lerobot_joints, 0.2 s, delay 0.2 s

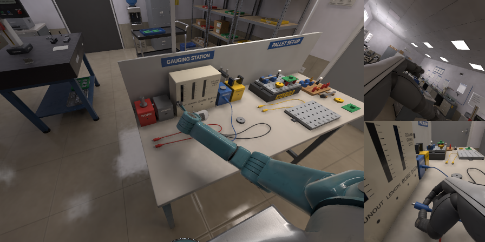R joints 35 19 -35 87 -23 -90 135, 604 -300 43, 70 -4 -71, -5 -100 0, 2, tips 17 34 106, 18 57 108, 6 45 62. L joints 103 127 6 144 88 -93 120, 142 417 633, 99 12 -4, 10 -92 -37, 96, tips 15 12 123, 21 -106 124, 4 -106 125. Torso joints 335. Base. Head -22 45. Camera 134 -31 543, 66 -27 -71, -38 -93 0
{"right_j1.pos": 34.8, "right_j2.pos": 19.0, "right_j3.pos": -34.5, "right_j4.pos": 87.4, "right_j5.pos": -23.5, "right_j6.pos": -89.9, "right_j7.pos": 134.7, "right_grip.pos": 2, "right_thumb_x.pos": 17.2, "right_thumb_y.pos": 34.4, "right_thumb_z.pos": 105.8, "right_index_x.pos": 18.3, "right_index_y.pos": 57.3, "right_index_z.pos": 108.3, "right_middle_x.pos": 6.4, "right_middle_y.pos": 44.9, "right_middle_z.pos": 62.1, "left_j1.pos": 102.7, "left_j2.pos": 126.8, "left_j3.pos": 6.1, "left_j4.pos": 143.7, "left_j5.pos": 87.7, "left_j6.pos": -93.5, "left_j7.pos": 119.6, "left_grip.pos": 100, "left_thumb_x.pos": 15.1, "left_thumb_y.pos": 12.0, "left_thumb_z.pos": 123.1, "left_index_x.pos": 21.2, "left_index_y.pos": -105.6, "left_index_z.pos": 124.3, "left_middle_x.pos": 4.1, "left_middle_y.pos": -106.2, "left_middle_z.pos": 125.3, "t1.pos": 334.7, "forward.pos": 0.0, "left.pos": 0.0, "turn_left.pos": 0.0, "pan.pos": -22.2, "tilt.pos": 44.9}

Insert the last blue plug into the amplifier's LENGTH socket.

{"right_j1.pos": 41.4, "right_j2.pos": 18.7, "right_j3.pos": -33.4, "right_j4.pos": 79.3, "right_j5.pos": -15.7, "right_j6.pos": -91.4, "right_j7.pos": 126.0, "right_grip.pos": 0, "right_thumb_x.pos": 18.1, "right_thumb_y.pos": 40.9, "right_thumb_z.pos": 103.2, "right_index_x.pos": 19.4, "right_index_y.pos": 49.0, "right_index_z.pos": 103.8, "right_middle_x.pos": 6.4, "right_middle_y.pos": 45.0, "right_middle_z.pos": 62.3, "left_j1.pos": 102.8, "left_j2.pos": 126.8, "left_j3.pos": 6.0, "left_j4.pos": 143.8, "left_j5.pos": 87.7, "left_j6.pos": -93.5, "left_j7.pos": 119.6, "left_grip.pos": 100, "left_thumb_x.pos": 15.1, "left_thumb_y.pos": 11.9, "left_thumb_z.pos": 123.1, "left_index_x.pos": 21.2, "left_index_y.pos": -105.6, "left_index_z.pos": 124.3, "left_middle_x.pos": 4.1, "left_middle_y.pos": -106.1, "left_middle_z.pos": 125.3, "t1.pos": 335.1, "forward.pos": 0.0, "left.pos": 0.0, "turn_left.pos": 0.0, "pan.pos": -22.2, "tilt.pos": 44.9}
